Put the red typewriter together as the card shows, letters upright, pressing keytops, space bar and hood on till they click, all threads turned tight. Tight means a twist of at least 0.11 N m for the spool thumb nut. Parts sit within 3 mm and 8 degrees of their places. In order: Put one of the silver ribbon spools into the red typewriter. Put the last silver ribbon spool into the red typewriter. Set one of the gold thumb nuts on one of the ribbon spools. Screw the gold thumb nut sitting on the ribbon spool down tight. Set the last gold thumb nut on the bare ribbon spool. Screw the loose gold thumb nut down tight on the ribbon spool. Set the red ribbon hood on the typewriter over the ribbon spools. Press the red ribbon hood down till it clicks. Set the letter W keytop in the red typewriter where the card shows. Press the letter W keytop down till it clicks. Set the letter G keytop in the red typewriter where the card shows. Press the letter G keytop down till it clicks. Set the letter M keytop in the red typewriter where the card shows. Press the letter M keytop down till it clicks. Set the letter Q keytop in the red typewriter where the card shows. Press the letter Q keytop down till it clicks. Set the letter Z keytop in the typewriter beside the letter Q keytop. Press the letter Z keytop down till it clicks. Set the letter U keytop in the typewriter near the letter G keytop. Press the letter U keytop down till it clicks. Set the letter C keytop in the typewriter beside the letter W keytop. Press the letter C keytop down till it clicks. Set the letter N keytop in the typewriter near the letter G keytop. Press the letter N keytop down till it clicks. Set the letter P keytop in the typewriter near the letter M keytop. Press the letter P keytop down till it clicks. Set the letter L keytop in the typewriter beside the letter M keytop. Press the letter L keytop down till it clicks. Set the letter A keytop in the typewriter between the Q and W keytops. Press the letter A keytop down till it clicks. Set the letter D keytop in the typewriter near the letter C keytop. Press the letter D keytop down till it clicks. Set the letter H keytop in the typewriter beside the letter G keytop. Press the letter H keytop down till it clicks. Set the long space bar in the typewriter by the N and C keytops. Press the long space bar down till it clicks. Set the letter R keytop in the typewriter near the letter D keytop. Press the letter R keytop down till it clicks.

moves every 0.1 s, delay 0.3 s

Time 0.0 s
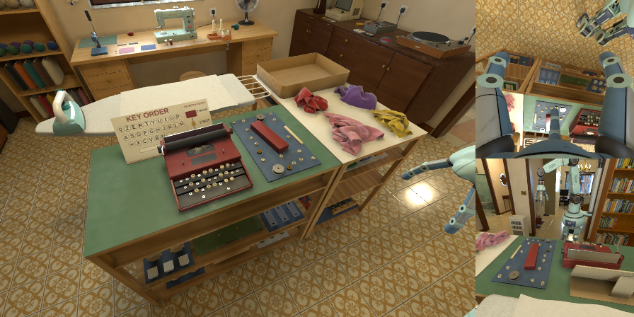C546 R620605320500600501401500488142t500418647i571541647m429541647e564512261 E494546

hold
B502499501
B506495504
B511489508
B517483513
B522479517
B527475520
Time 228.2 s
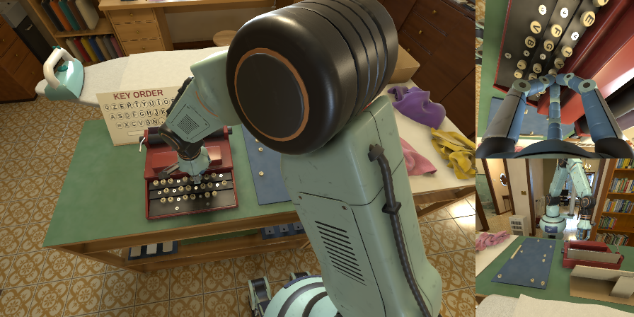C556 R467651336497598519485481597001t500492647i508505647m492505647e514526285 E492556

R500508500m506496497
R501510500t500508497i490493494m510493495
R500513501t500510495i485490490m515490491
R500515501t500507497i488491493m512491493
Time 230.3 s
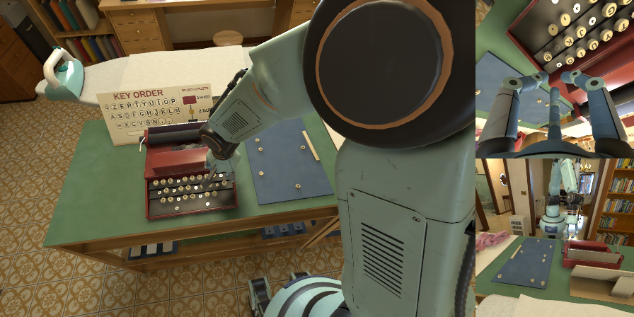C556 R494646339496598519439483577024t500480647i517510647m483510646e530518283 E492556

R526500545496476496500
R524501546496476496500
R522504546496477496500
R520507547496477497500
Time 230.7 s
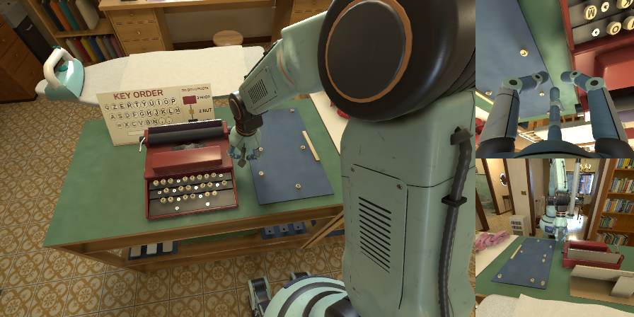C556 R507646357497599512415492552024t500480647i517510647m483510646e534523293 E492556

R518513544496477498500
R516519540497478498500
R511524528497481498500
R506525516498485499500
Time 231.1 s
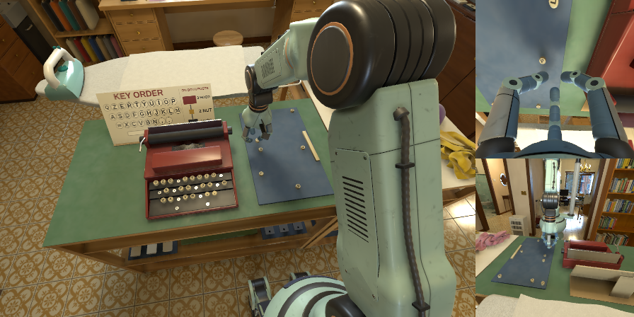C556 R516649377499600504402498520024t500480647i517510647m483510646e536535307 E492556

R502520506499491500500
R500514501500495500500
R500506500
R500502500
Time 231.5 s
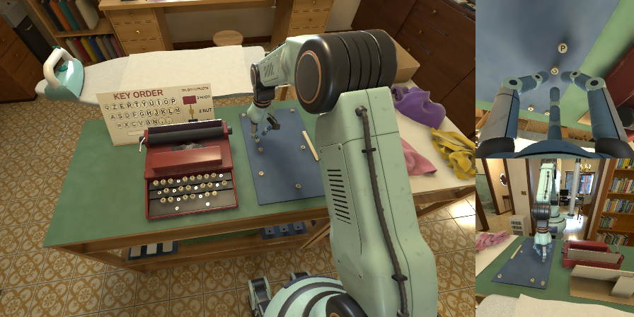C556 R519659385500600499400500497024t500480647i517510647m483510646e536547316 E492556

hold
hold
R500505499500499500500
R500510499500497500500
R500512499500496500500
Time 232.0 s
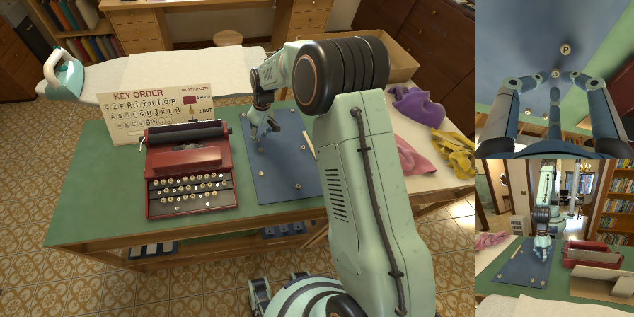C556 R519660386500600500400500495024t500480647i517510647m483510646e536548317 E492556

R499510499500497500500
R499508499500498500500
R500505500500498500500
R500503500
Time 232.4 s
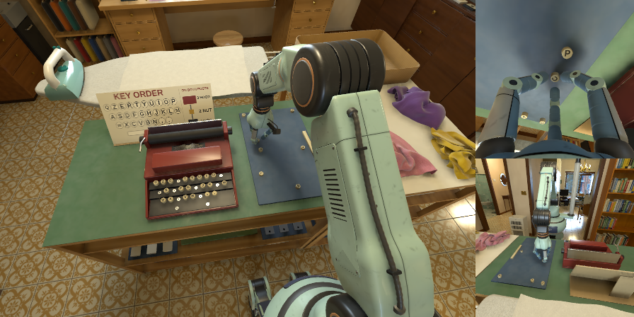C556 R519665385500600500400500491024t500480647i517510647m483510646e535550318 E492556

hold
hold
hold
Rt500506500i496497500m504498500
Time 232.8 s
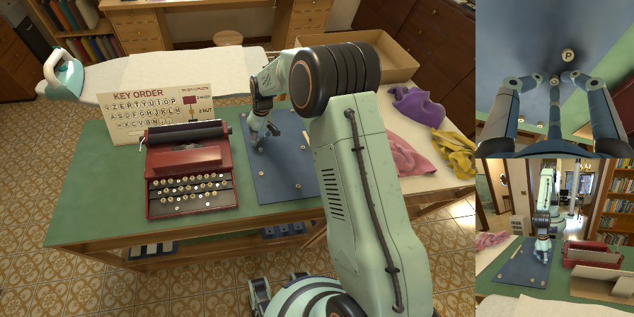C556 R519666385500600500401500489024t500480647i517510647m483510646e535551318 E492556

hold
Rt500506500i496497500m504498500
Rt500506500i495498500m504497500
Rt500506500i495498500m504497500
Rt500502499i497499499m502499499
Ri498498498
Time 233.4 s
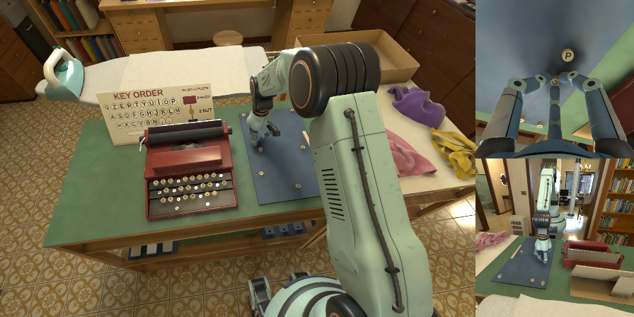C556 R519666385500600500401500489014t500486647i514508647m486508647e535551318 E492556

hold
hold
hold
R500497500
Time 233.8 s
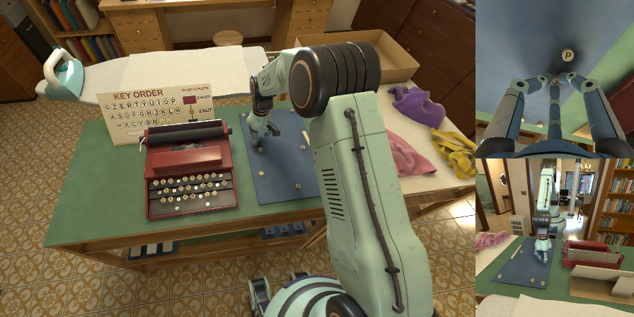C556 R519666385500600500401500489013t500487647i513508647m486508647e535551318 E492556

R500492500
R500485499501499500500
R499479498501498500500
R496473493500497500500
